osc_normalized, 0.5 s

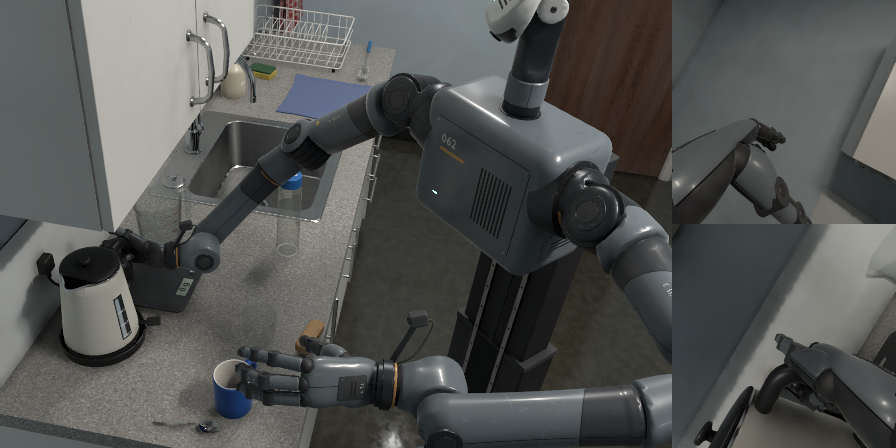R 614 -546 170, 98 19 9, 20 -97 -11, 0, tips 68 95 78, 24 43 78, 6 35 57, -13 41 65. L 572 96 457, 27 -93 -27, -92 -17 -35, 96, tips 17 13 122, 29 -106 123, 6 -107 125, -18 -107 121. Camera 927 634 1162, -50 -62 -60, -81 58 8

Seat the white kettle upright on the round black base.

[0.088, 0.103, -0.005, -0.005, 0.004, -0.185, 1.00, 0.000, 0.000, 0.000, 0.000, 0.000, 0.000, 0.000, 0.000, 0.000, 0.000, 0.001, -0.006, -0.001, 0.011, 0.000, 0.000, 0.000, 0.002, -1.00, 0.000, 0.000, 0.000, 0.000, 0.000, 0.000, 0.000, 0.000, 0.000, 0.000, 0.000, 0.000]
